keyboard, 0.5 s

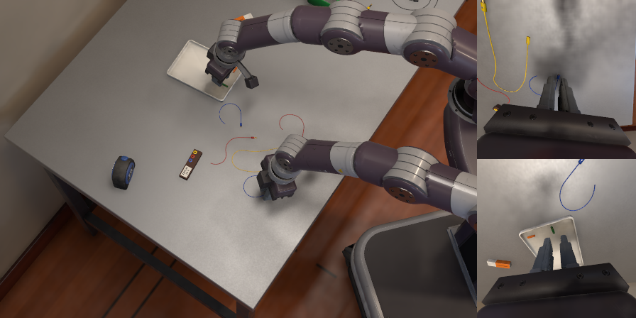R -45 1539 884, -15 98 12, -61 0 -79, 19. L 70 1572 588, -21 98 -2, 28 4 -96, 13. Camera 1590, 0 92 39, 100 0 0

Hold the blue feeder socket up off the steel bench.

R> d34 r8 s73 e38 l1 z4 L> f4 s1
